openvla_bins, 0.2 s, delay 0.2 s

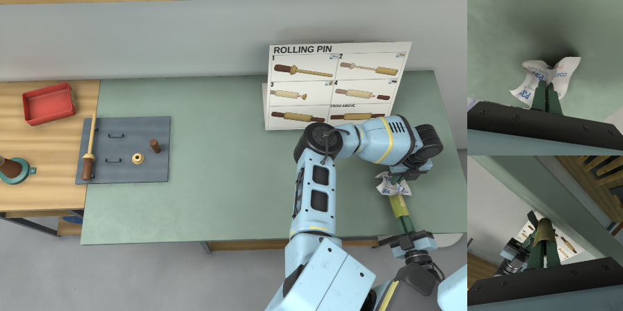R 510 178 1066, -8 -84 54, -61 47 64, 7. L 505 78 1091, 2 55 84, 100 -7 2, 3. Base. Camera 1097, 0 -37 -93

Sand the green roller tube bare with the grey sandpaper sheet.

129 128 128 127 122 131 51 130 155 110 128 128 128 14 128 128 128
